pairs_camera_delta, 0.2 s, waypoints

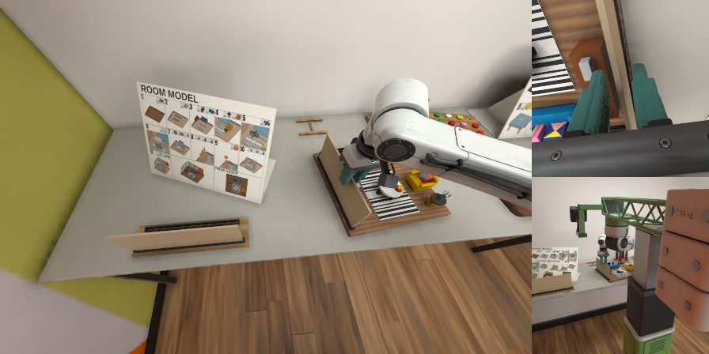R 230 4 499, 2 53 85, -98 19 -9, 26. Base. Head -3 57. Camera 561, 0 -54 -84

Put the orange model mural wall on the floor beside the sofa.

position x=+0 y=-9 z=-14 | base forward=+0 left=+0 turn_left=+0.0
